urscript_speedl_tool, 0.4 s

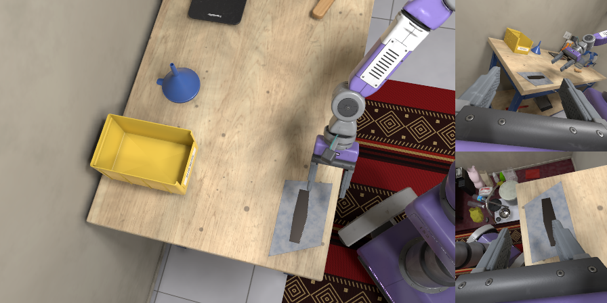R 120 1046 258, -17 74 -65, -97 0 25, 65. L 230 959 -173, -64 7 77, 74 -21 63, 94. Camera 2077, -10 94 32, 99 11 0

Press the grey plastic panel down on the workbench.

halt
